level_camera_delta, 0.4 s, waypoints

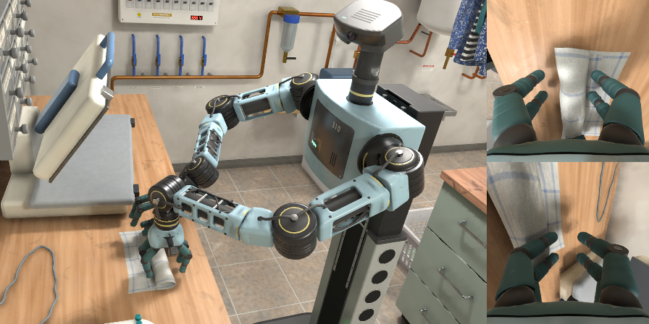R -192 785 989, -71 66 -25, -63 -75 -20, 28, tips 19 -22 132, 19 22 131, -19 22 131, -19 -23 132. L -106 815 865, 0 100 0, -95 0 -32, 66, tips 19 41 131, 19 -41 131, -19 -41 131, -19 41 131. Base. Camera 845, 6 49 87, 99 -11 0

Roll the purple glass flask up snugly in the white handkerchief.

R473511491501500501517t500484502i500500500m500500500r500501499 L475466491487500537501t500500500i500500500m500500500
